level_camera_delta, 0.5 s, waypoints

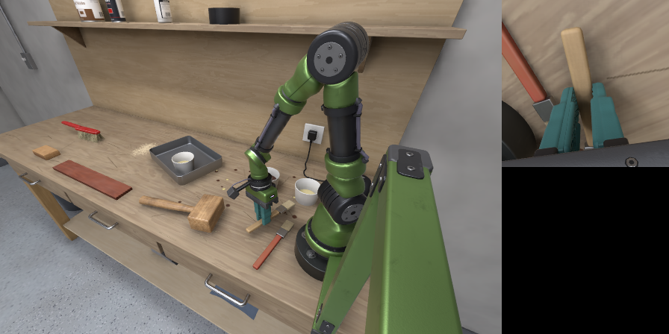R 40 523 465, 10 99 -13, -61 16 77, 17. Camera 564, 0 57 82, 100 0 0

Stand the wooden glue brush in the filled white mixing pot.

R503412534507495520483
